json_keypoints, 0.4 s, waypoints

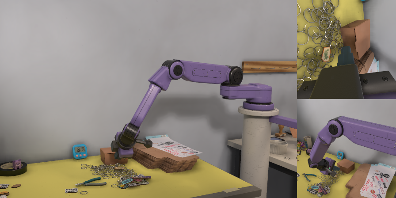R 568 -154 51, -9 -76 -64, -8 -64 77, 0. Camera 1120 1184 497, -45 -88 -15, -89 45 2
{"arm": {"points": [579.4, -63.0, 127.6, 569.0, -148.0, 43.0, 567.4, -160.7, 58.3]}}

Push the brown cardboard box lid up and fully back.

{"arm": {"points": [577.0, -68.9, 126.6, 567.1, -153.7, 41.6, 565.5, -166.5, 56.9]}}
